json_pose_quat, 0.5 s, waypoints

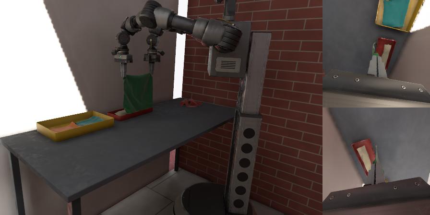R 506 -151 295, 2 3 -100, -86 50 0, 2. L 627 59 294, -2 -3 -100, 86 -50 0, 2. Base. Camera 178 1352 448, 16 -96 -25, -98 -17 4
{"right": {"position": [0.506, -0.151, 0.295], "rotation": [0.016, -0.498, 0.867, 0.007], "gripper": 0.002}, "left": {"position": [0.627, 0.059, 0.294], "rotation": [0.011, 0.866, 0.499, -0.015], "gripper": 0.002}, "base": [0.000, 0.000, 0.000]}

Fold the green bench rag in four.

{"right": {"rotation": [0.015, -0.498, 0.867, 0.007], "gripper": 0.000}, "left": {"gripper": 0.000}}
